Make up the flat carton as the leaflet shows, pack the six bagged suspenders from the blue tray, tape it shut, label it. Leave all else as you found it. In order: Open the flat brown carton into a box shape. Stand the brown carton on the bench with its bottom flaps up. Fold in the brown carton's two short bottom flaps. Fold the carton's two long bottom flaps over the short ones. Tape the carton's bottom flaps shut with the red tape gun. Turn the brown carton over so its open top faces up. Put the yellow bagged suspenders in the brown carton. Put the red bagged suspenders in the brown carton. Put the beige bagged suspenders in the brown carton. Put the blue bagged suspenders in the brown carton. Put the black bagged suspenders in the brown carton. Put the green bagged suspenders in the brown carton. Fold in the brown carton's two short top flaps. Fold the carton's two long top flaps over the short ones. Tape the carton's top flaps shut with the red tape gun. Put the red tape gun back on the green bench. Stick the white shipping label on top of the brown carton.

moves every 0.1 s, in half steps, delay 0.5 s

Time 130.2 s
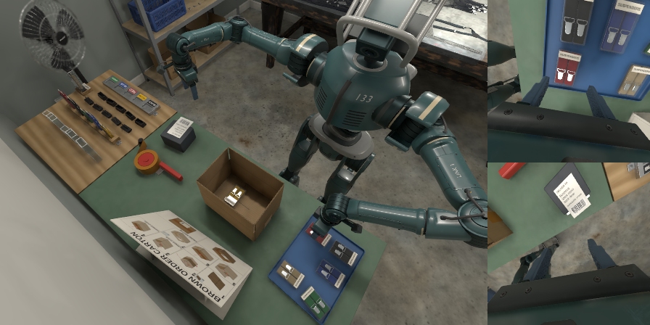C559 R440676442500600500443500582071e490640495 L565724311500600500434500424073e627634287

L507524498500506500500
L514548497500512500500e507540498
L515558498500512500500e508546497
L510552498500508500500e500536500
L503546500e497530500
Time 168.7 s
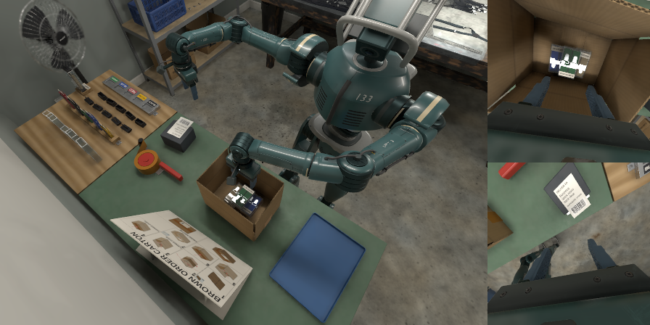C559 R440676442500600500443500582071e490640495 L496695348499600500421499561070e565632321

hold
hold
L501502499
hold
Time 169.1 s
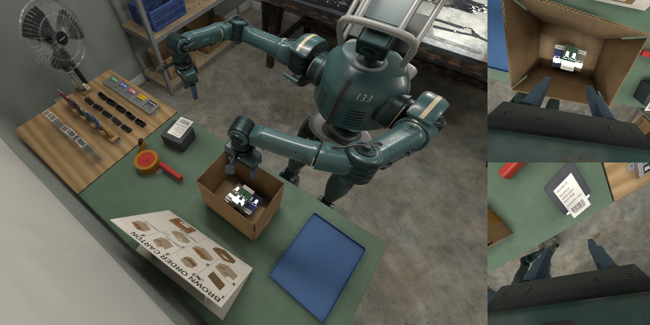C559 R441676442500600500443500582071e490640495 L496681348499600500421499561070e566626322

R505510488 L507504498500510500500
R516530468500502500500 L517512496500528500500
R521540454500504500500 L525518496500540500503
R521538454 L528520496501544499500
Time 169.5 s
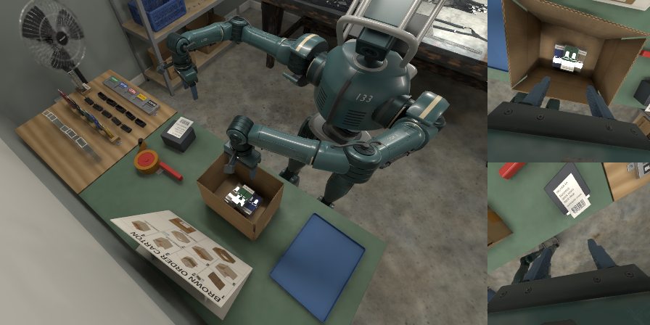C559 R440676442500600500443500582071e490640495 L496681348500600500421500561070e566626323

R516526468500502500500 L522514496501534499500
R507514487 L513508498500518500500
hold
hold
